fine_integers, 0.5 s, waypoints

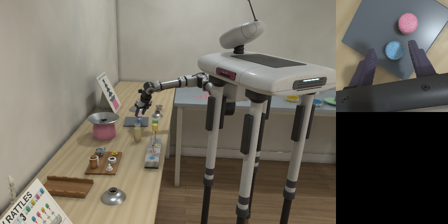R 773 294 77, 40 14 -91, 32 -95 -1, 50. Base. Camera -985 981 793, 83 -43 -35, -45 -89 2
77264,29450,7710,-29574,-4816,-6508,4974,0,0,0

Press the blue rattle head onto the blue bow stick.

77416,29369,2760,-29571,-4811,-6512,4986,-9,-3,-3
